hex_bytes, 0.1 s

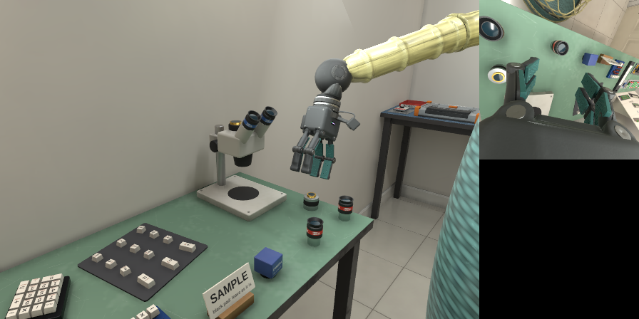R 165 305 730, -25 90 -37, -65 -44 -62, 77. Camera 465, -1 35 94, 100 2 0

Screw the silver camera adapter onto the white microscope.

7E178A8298878037404EE
